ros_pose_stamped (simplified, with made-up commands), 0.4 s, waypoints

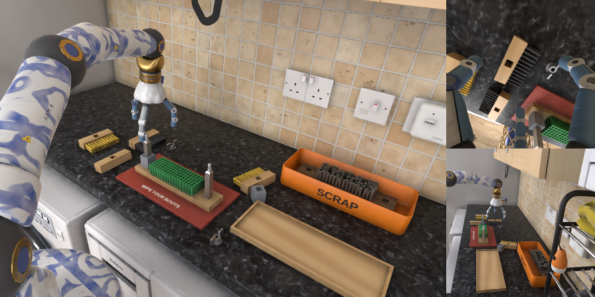R 611 325 75, 1 9 -100, -3 -99 -9, 126, tips 0 -71 147, 62 36 146, -62 35 147. Base. Camera 25 -342 526, 71 48 -51, 59 -81 6
pose: {position: {x: 0.6115, y: 0.3255, z: 0.0753}, orientation: {x: -0.999, y: 0.016, z: -0.004, w: 0.047}}
gripper: {position: 0.1263}
thumb: {thumb_x: 0.0000, thumb_y: -0.0714, thumb_z: 0.1465}
index: {index_x: 0.0617, index_y: 0.0355, index_z: 0.1462}
middle: {middle_x: -0.0616, middle_y: 0.0350, middle_z: 0.1471}
base: {forward: 0.0000, left: 0.0000, turn_left: 0.000}

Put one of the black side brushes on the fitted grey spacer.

pose: {position: {x: 0.6116, y: 0.3257, z: 0.0501}, orientation: {x: -0.999, y: 0.016, z: -0.006, w: 0.049}}
gripper: {position: 0.1265}
thumb: {thumb_x: 0.0000, thumb_y: -0.0716, thumb_z: 0.1465}
index: {index_x: 0.0618, index_y: 0.0356, index_z: 0.1461}
middle: {middle_x: -0.0619, middle_y: 0.0351, middle_z: 0.1470}
base: {forward: 0.0001, left: -0.0001, turn_left: 0.000}
